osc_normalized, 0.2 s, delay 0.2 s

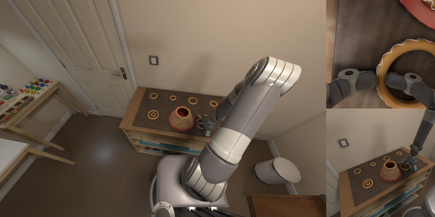R 447 -194 17, 13 0 -99, 99 1 13, 10, tips 0 -17 157, 30 125 157, 0 16 161, -30 124 157. Base. Camera 14 156 872, 61 0 -79, 0 -100 0

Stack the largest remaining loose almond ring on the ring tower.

[0.000, 0.000, 0.000, 0.000, 0.000, 0.000, 1.00, 0.000, 0.025, -0.009, 0.000, -0.053, 0.046, 0.000, -0.029, -0.017, 0.000, -0.031, 0.025, 0.000, 0.000, 0.000]
